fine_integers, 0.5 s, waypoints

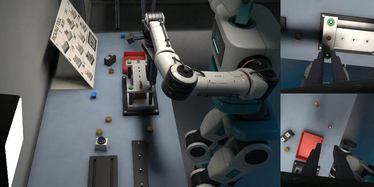R 399 -360 228, 0 0 -100, -98 -20 0, 32. L 392 54 162, 0 0 -100, 31 -95 0, 18. Base. Camera 453 1086 981, -1 -76 -65, -100 0 2
39927,-35998,22841,24312,-19895,25,3158,39186,5410,16176,-31001,-4865,5,1768,0,0,0

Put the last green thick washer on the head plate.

39940,-35986,22843,24311,-19892,25,3158,39192,5455,13606,-31025,-4853,28,0,19,1,0
